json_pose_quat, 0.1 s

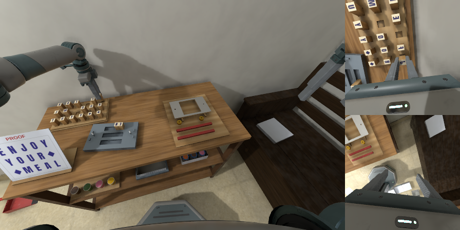R 388 -473 325, 0 0 -100, -30 -96 0, 102. L 749 396 71, 0 0 -100, 98 19 0, 23. Base. Camera 133 -6 584, 65 -4 -76, -6 -100 0
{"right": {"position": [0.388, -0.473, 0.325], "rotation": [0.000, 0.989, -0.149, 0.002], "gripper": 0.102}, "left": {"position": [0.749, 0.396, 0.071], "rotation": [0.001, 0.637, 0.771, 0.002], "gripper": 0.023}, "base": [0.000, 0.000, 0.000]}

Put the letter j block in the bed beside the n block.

{"left": {"position": [0.730, 0.385, 0.111], "rotation": [0.004, 0.644, 0.765, 0.005], "gripper": 0.015}}
